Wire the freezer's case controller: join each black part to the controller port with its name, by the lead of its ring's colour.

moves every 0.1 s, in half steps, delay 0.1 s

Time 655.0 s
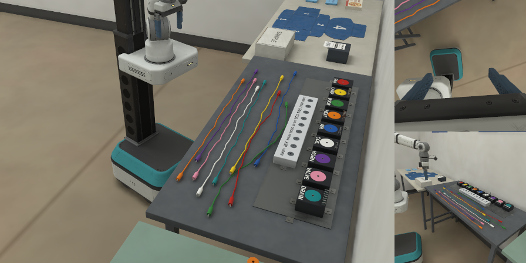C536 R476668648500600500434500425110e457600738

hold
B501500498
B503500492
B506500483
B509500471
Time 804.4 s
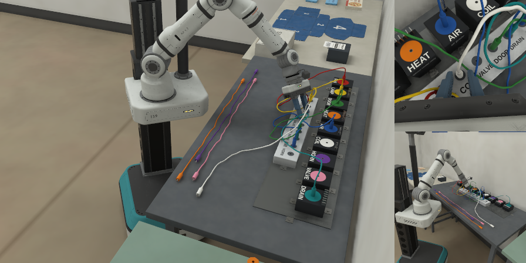C536 R613735597530581450414500449029e527626638

R497494504
R494484510
R488466520
R484448529
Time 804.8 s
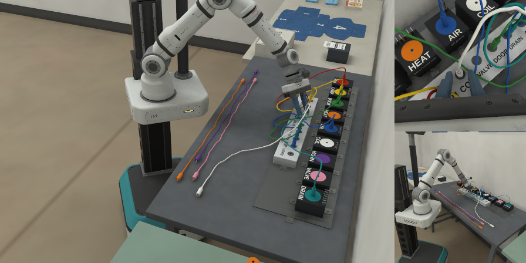C536 R613733598530581450414500449029e526625638

R476430536
R471416539501498502500
R461414528505490504500
R454422512510484506500
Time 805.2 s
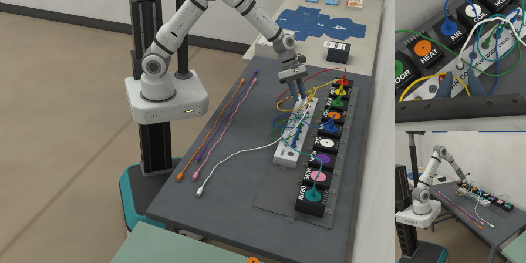C536 R608719605530582451415500448029e516617642

R448440488515478510500
R443458467517470514500
R440478448519462519500
R435488435521458522500
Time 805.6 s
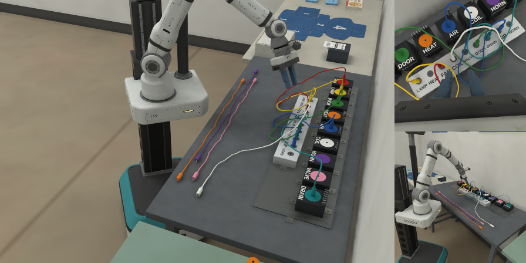C536 R597706604531588464424500435029e500609641

R431492428521454525500
R427492424518450529500
R420494416516446534500
R414496410517442539500
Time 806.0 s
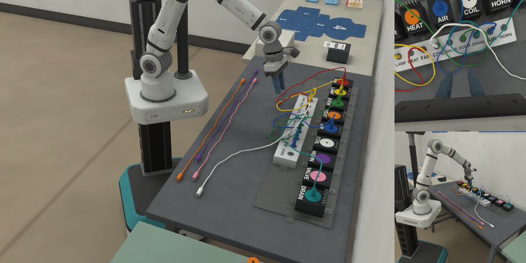C536 R582704589522597487450500414029e494607633

R410496406512440543500
R406496403508438544500
R407498400502438545500
R406500399496438548500
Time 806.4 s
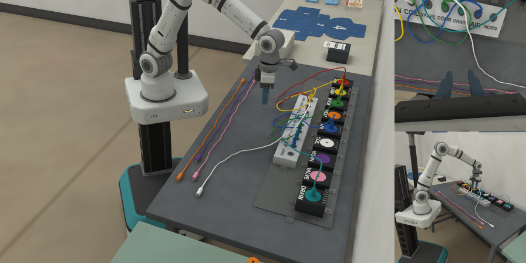C536 R563702569496600501491500400029e497611621

R409504399491438546500
R410510401485438544500
R410520401480438543500
R412534402476440540500
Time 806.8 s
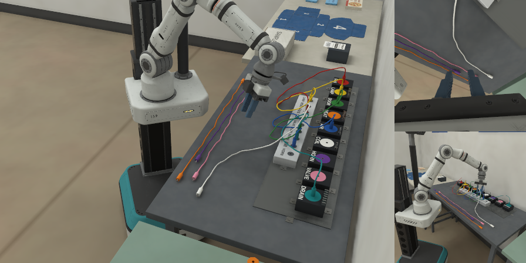C536 R543703548466593487535500406029e499615613

R415548403473440538500
R418558404471440534500
R424562411470444528500
R433566423470448523500
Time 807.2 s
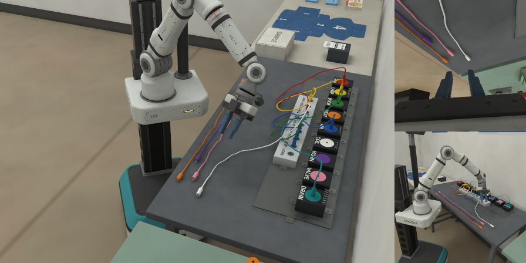C536 R525713527455577455571500429029e498617609

R448570437475456516500
R463574454481464511500
R477570471485476506500
R490560485490486503500
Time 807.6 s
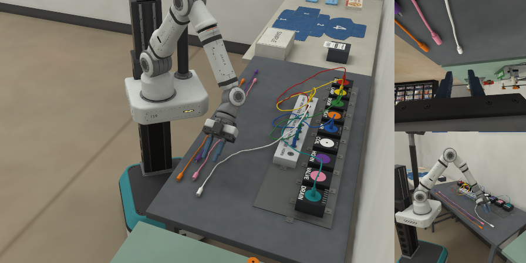C536 R512727513464561430589500454029e497620601

R497544495496492502500
R499530498
R500516500
R501506502
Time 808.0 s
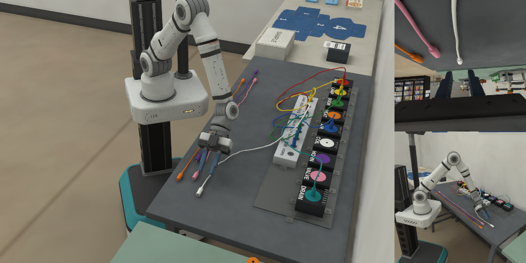C536 R510737510467557425592500460029e500626595

hold
hold
R498504492500500500492
R493508483
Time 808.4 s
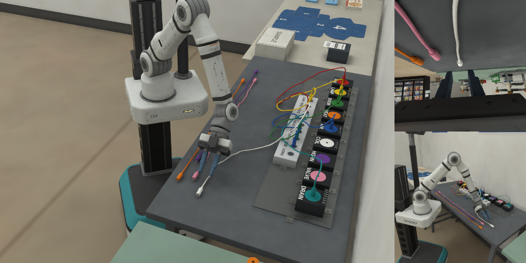C536 R510738510468557425592500461029e500626595

R486514471500498500500
R482518459
R481520458499498498500
R485522465
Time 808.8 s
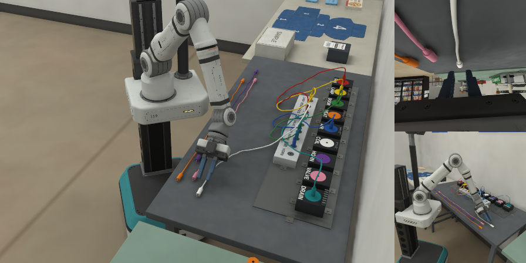C536 R508740505468557424592500461021e499629590

R489522476500498500500
R493522488
R496516493
R498510496
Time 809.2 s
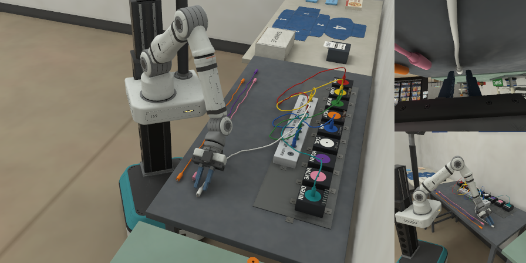C536 R505745499469557424593500462021e498633585

hold
hold
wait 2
R500500500500500500479
hold
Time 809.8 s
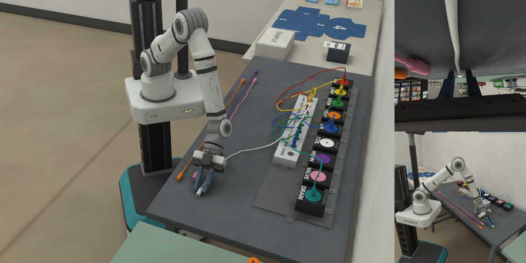C536 R505747498469557424593500462021e499634584

hold
hold
hold
hold
R501490502
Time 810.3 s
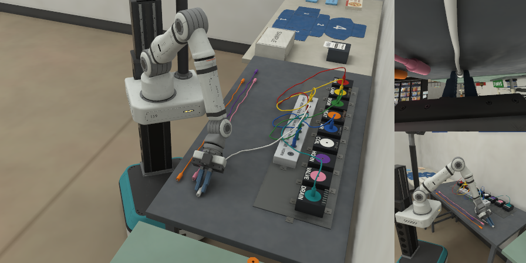C536 R505747498469557424593500462012e499634584

R501480502
R507464505504502498500
R515452507507504496500
R530436513511508494500
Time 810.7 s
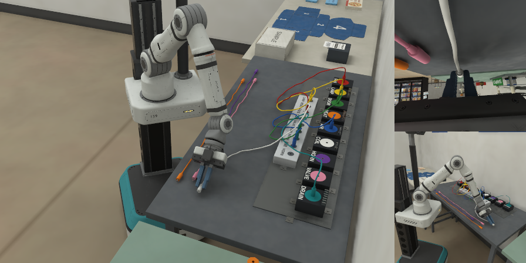C536 R506741499469559425592500462012e498631587

R544426517515512494500
R561418524522516490500
R574418530526520486500
R583418539529522482500
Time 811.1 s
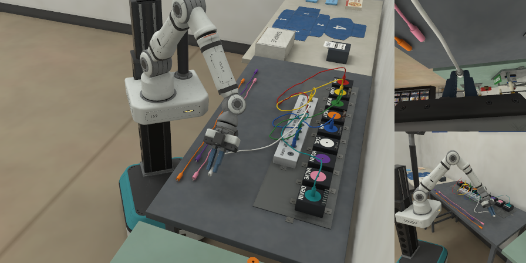C536 R517725503466570437588500453012e497624596

R589422542532522480500
R597432545533524477500
R606444547536526474500
R613462552537530471500
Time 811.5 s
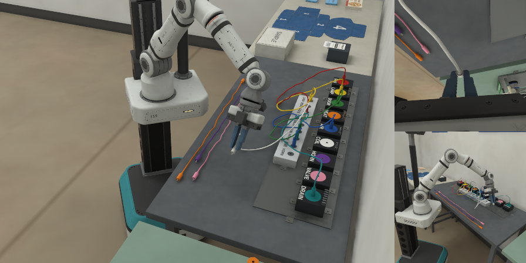C536 R536709513470587461579499438012e499621601

R619476556536532466500
R626492559536532462500
R631500561534534458500
R631504561532536455500
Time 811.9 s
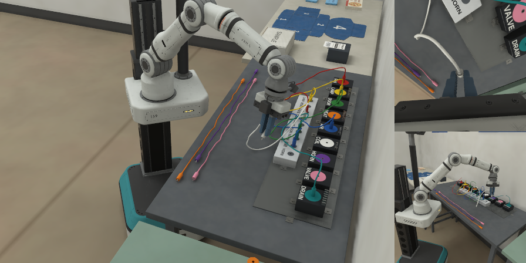C536 R563705525489599490563500422012e507628598

R632504562531536453500
R632502562529536452500
R633500560523536451500
R626506556520534453500
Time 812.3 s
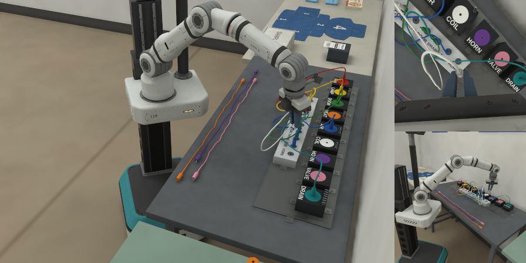C536 R591704538523597510541500409012e512633596

R616516550515530457500
R599534539510524465500
R581552531508520473500
R560570522505514484500
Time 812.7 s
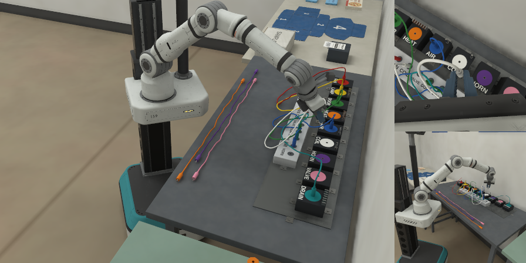C536 R615708548551585512524499403012e516634599

R541578512502508492500
R526572506
R515554503
R508534502
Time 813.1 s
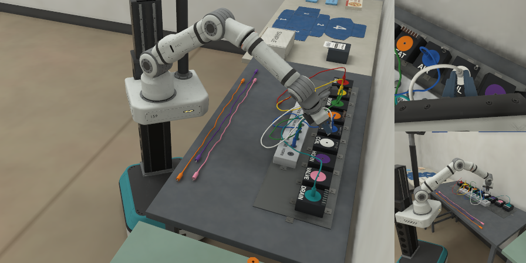C536 R624723551557581511519500402012e523640599

R504522503
hold
hold
R500500500
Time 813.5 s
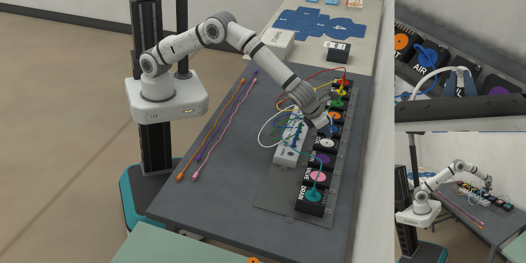C536 R625727551557581511519500402012e524643598

hold
hold
R498506501
R497512499
R499516498
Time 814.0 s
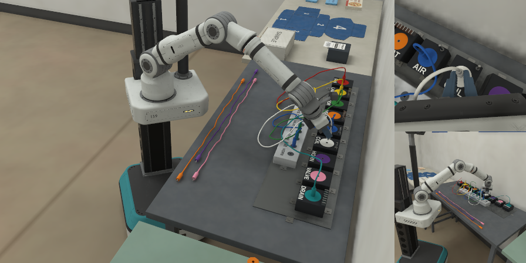C536 R625728551557582511519500402012e525643598

R500518500
R498520501
R498520501
R498526501500500500500
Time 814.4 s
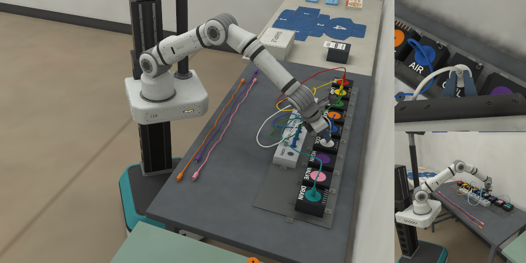C536 R625731551557581511519500402012e525644597

R500532500
R500534500
R502536499
hold
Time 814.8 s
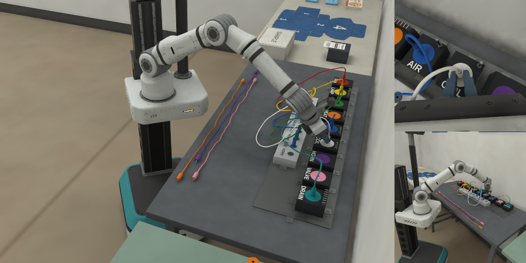C536 R624733551559580511519500402012e525645596

hold
R502522499
R502514499
R502504499
R502498499
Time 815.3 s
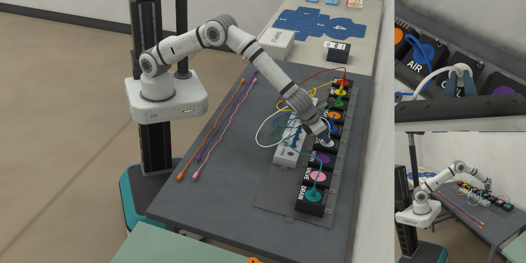C536 R624733551559580511519500402012e525645596

R502496499
hold
hold
R500496500499500498517
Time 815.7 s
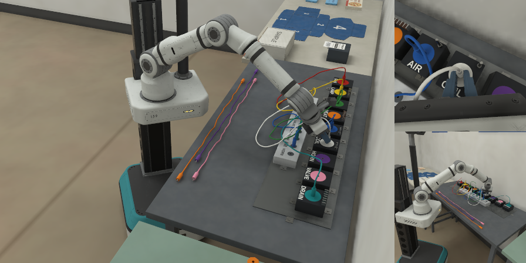C536 R624733551557581511519500402012e525645597

hold
R500498500
hold
hold
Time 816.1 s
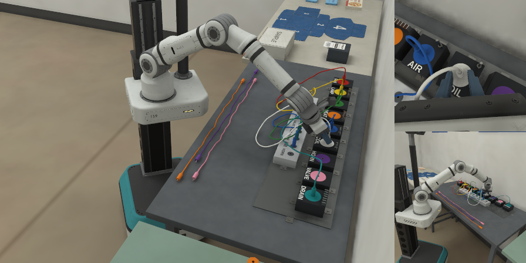C536 R624732551558581511519500402029e525645597

hold
R497496499
R493490499
R485476497
R475460496
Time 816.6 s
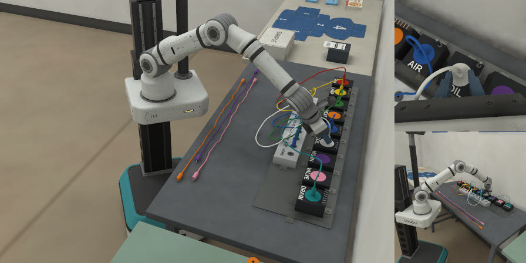C536 R624732551558581511519500402029e525644597

R460442494
R449424494501500502500
R435418501500500504500
R422422508499500510500
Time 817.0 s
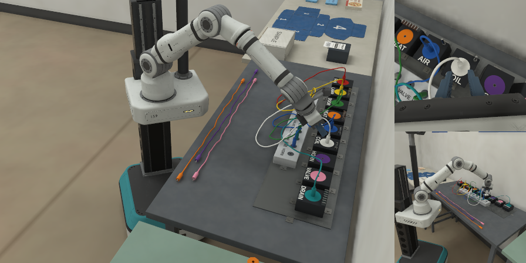C536 R616720550557581511519500402029e518635599

R410434522497500515500
R398452535496502523500
R398470551495508528500
R408484569495516532500
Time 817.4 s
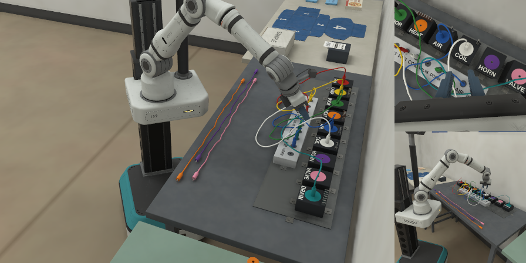C536 R597706554549587509518500402029e505621607

R425492584499526535500
R444494594500536537500
R462498605502546538500
R478498614506554540500
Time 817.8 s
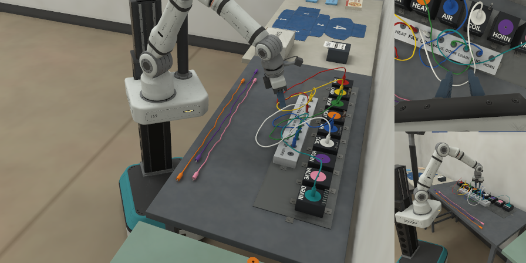C536 R580703571527596500500500400029e496611622

R485498618510560540500
R490500619514562538500
R489500622517562536500
R491500621521562534500
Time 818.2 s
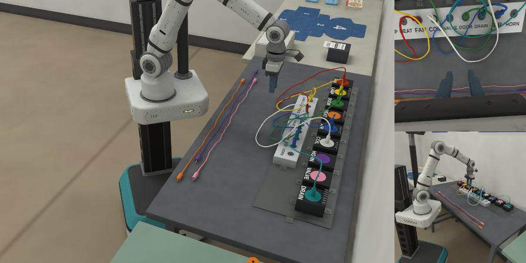C536 R576703595500600501458500409029e498610631

R491498621525562530500
R491498621529564528500
R491500621531564524500
R494506622534562520500
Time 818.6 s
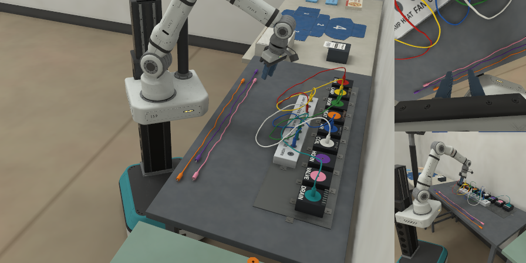C536 R574702620483596522422500437029e503611635

R494516622538562516500
R494528617539562513500
R494542615539562508500
R494556615539562504500
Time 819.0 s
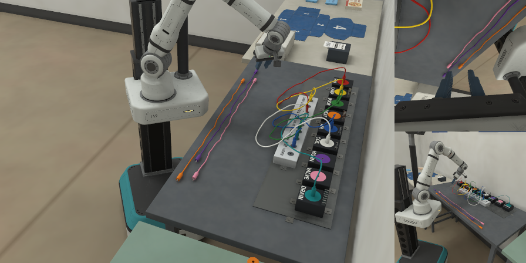C536 R572705645488585552402500478029e502610637

R494566610538560498500
R494572601534556495500
R495576583527548495500
R495578562520538496500
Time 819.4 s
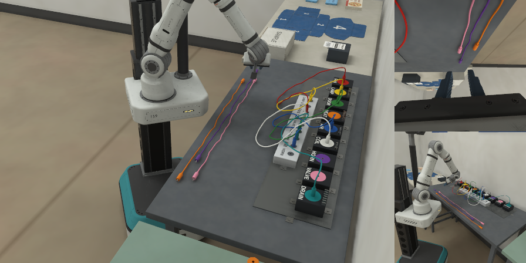C536 R571718669515567572402501520029e502610640

R495574541514526497500
R497564524507516496500
R498548513504508498500
R498534505
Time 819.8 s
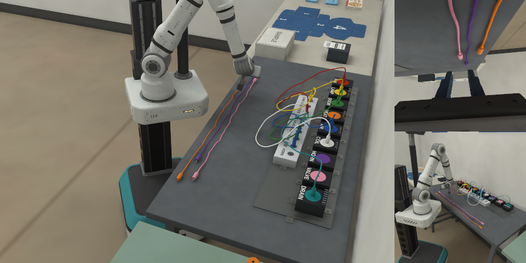C536 R570733679532558575408500540029e512615641

R501520502
R500508500
hold
hold
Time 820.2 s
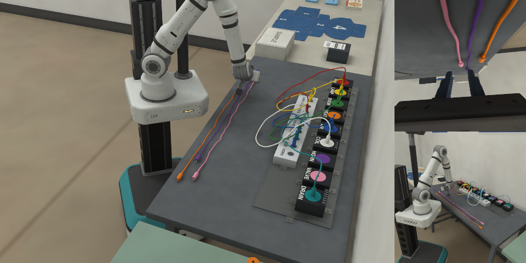C536 R570738679533558575409500541029e517618640

hold
R508504514500498500489
R515508528
R522514545500498500500
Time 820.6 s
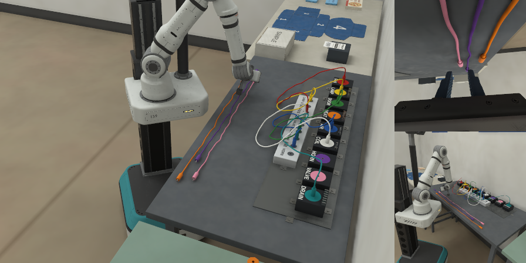C536 R571739681533558575408500540029e518619641

R526518552
R520522541500498500500
R513524527
R507522512
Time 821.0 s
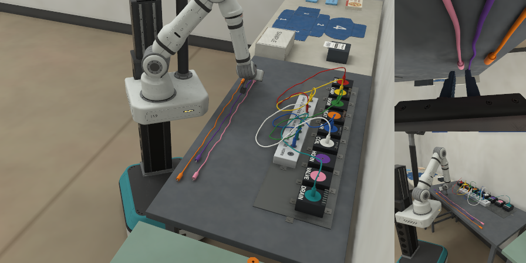C536 R576743690532558575408500539018e523622647

R503520505
R501514502
R500508500
hold
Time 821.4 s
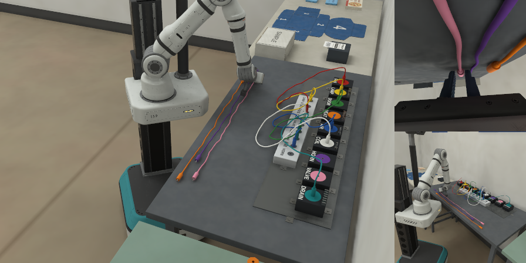C536 R576747692532558575408500539018e527626648

hold
hold
R500500500500500500482
hold
hold
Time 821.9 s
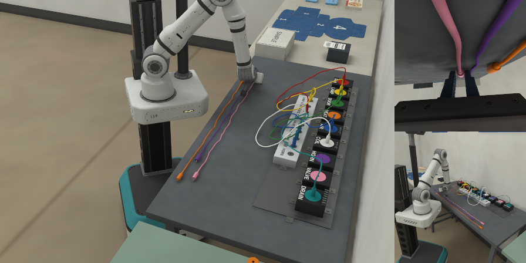C536 R576747692532558575408500539014e527626648

hold
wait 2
R500490500
R501478497
R501462490496496500500
